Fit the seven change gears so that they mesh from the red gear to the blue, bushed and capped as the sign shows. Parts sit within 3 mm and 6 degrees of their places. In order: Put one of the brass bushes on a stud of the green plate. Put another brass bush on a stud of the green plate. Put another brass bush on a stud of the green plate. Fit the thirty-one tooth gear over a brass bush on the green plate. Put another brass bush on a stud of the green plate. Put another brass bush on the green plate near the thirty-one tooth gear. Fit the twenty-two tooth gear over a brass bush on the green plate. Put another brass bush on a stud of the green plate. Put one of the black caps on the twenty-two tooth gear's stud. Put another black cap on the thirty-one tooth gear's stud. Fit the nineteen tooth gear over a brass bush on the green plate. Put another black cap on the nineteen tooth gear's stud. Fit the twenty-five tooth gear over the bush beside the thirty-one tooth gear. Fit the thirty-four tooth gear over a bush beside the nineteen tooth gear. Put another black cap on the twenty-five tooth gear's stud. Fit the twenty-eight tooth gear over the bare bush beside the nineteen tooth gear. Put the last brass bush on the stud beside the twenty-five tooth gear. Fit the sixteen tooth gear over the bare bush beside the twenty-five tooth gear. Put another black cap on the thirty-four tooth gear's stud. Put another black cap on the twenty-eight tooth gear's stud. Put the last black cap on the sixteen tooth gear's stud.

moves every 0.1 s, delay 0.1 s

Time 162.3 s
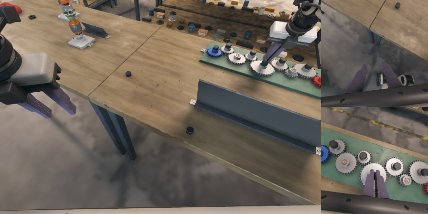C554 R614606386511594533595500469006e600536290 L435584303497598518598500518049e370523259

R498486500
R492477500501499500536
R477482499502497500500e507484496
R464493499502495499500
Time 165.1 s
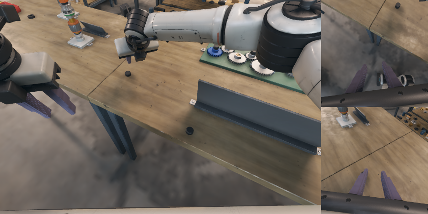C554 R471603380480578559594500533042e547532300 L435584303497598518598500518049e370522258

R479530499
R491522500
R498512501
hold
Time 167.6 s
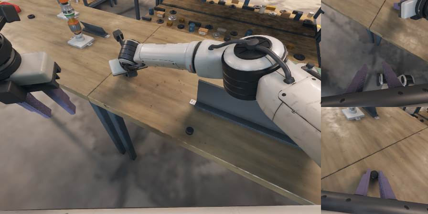C554 R463619380476577560593500537025e536545297 L435584303497598518598500518049e370522258

R500498500
R502486500
R506472501
R516462503500502500500
R526459504500503500500
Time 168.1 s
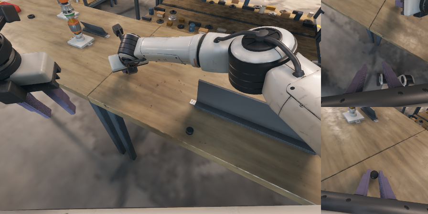C554 R464613380476576560593500537025e539540298 L435584303497598518598500518049e370522258

R537465506499504500500e533471505
R545475508499506500500
R551487509500506500500
R554496509500506500500
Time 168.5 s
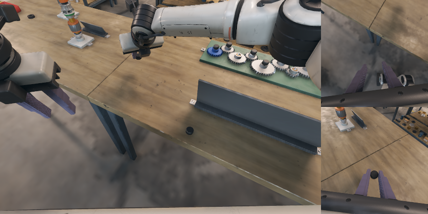C554 R482597383481576562596500530025e558527300 L435584303497598518598500518049e370522258

R555500510499507500500
R554501510500507499500
R554501509500506499500e532496495
R554500509500506500500e532495493
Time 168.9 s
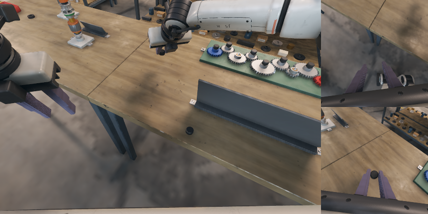C554 R507597387487576563598500520025e574526298 L435584303497598518598500518049e370522258

R555500510500507500500e530498492
R555501509499507500500e527499492
R554500509499507500500
R554499510500507499500
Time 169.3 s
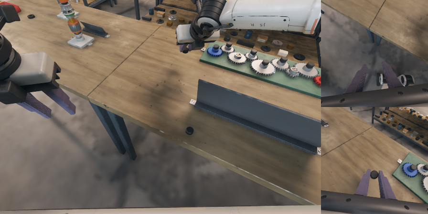C554 R531597391493577564600500510025e587525294 L435584303497598518598500518049e370522258

R554500510500506499500
R554501509500506500500
R555501509500507500500
R555500510500507500500e516502491
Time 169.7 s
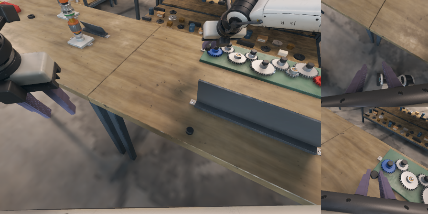C554 R556597395500577564600500500025e596527290 L435584303497598518598500518049e370522258

R554500510500507500500e513501492
R553500509501506499500e512503493
R550505508501506499500e509506495
R542509508500505500500
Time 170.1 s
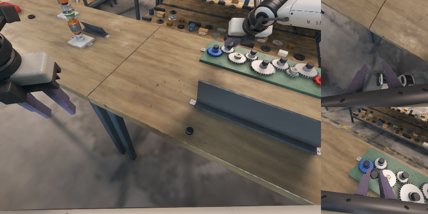C554 R580597399507577564600500490025e602528287 L435584303497598518598500518049e370522258

R526514505500503500500
R511517502
R503511500
R500504500
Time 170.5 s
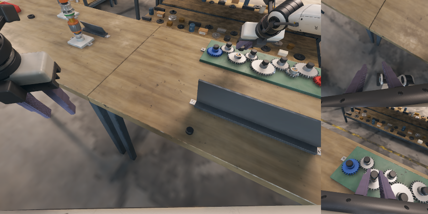C554 R590603400509577564599500486025e602532287 L435584303497598518598500518049e370522258

hold
hold
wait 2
R500503500
R500506500
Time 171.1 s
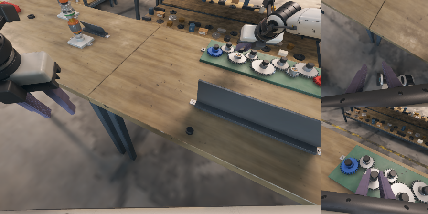C554 R590604400509577564599500486025e602533287 L435584303497598518598500518049e370522258

R500509500
R500510500500500500510
R499506500500500500509
hold
